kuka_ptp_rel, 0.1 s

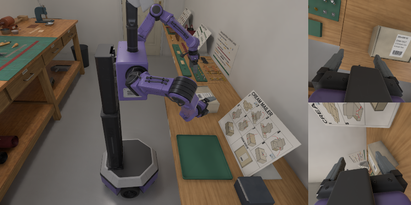R joints 129 49 10 129 -71 61 52, 519 -181 151, 84 52 -15, -18 -1 -98, 94. L joints 150 28 22 109 -34 -57 55, 517 225 199, 18 -1 -98, 2 -100 1, 94. Torso joints 739. Base. Camera 44 -1055 841, 11 79 -60, 99 -11 5

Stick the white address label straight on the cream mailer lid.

L: PTP_REL {A1 0.02, A2 0.06, A3 0.02, A4 0.01, A5 -0.03, A6 -0.04, A7 0.02}
